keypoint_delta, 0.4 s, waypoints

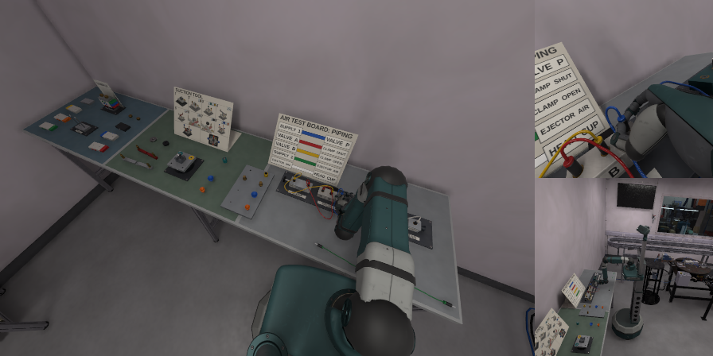R 375 882 521, -27 41 87, 95 -5 32, 0, tips 20 36 106, 18 58 108, 6 45 62. Base. Head 18 55. Camera 1799, 0 82 58, 100 0 0

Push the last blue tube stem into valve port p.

R498508499495501499504501501t499518491i505480484m500500500 B500500500
